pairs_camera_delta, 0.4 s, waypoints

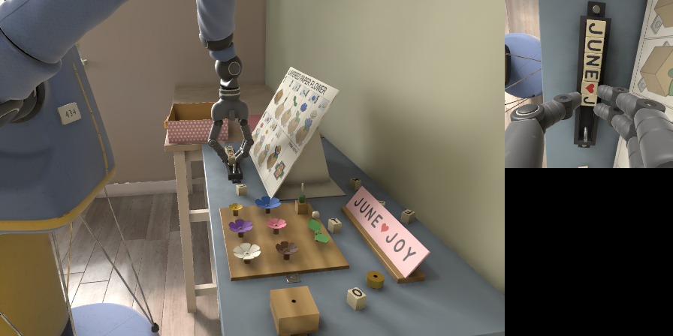R -64 -40 1145, 1 92 38, 98 -8 16, 19, tips 0 -22 177, 15 20 178, -15 19 178. Camera 1235, 0 -93 -38

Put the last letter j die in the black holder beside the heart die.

position x=-1 y=+1 z=+0 rotation rx=+0.0 ry=-0.1 rz=+0.2 grip=+11 thumb thumb_x=+0 thumb_y=-6 thumb_z=+0 index index_x=+0 index_y=+6 index_z=+0 middle middle_x=+0 middle_y=+6 middle_z=+0
